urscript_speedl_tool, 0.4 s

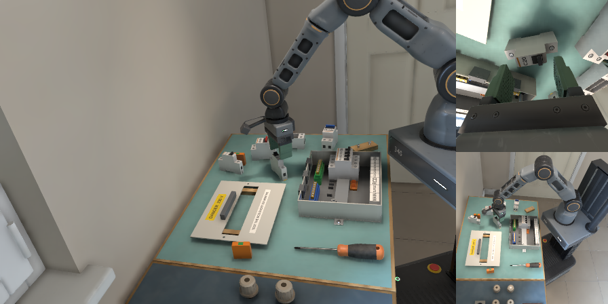R 66 616 1073, 0 100 0, -32 0 95, 61. Base. Camera 703, -8 49 87, 99 16 0

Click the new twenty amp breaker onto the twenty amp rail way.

speedl(in_tool([0.000, 0.003, 0.059, 0.00, 0.00, 0.00]), a=5)
rq_move(89)
set_base([0.000, 0.000, 0.000])
